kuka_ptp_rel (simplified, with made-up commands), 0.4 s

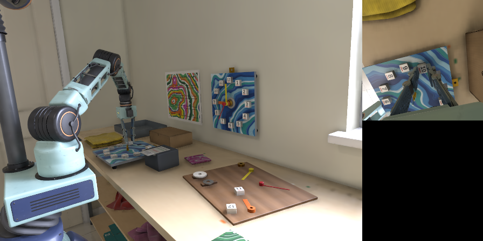R joints -37 55 24 64 -21 65 -31, 442 483 65, 0 0 -100, 100 3 0, 24. Torso joints 307. Base. Camera -68 -820 404, 54 82 -18, 83 -56 -7

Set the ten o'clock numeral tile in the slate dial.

PTP_REL {A1 -0.13, A2 1.14, A3 -0.28, A4 -0.09, A5 -0.24, A6 -0.99, A7 0.04}
GRIP(0.0)
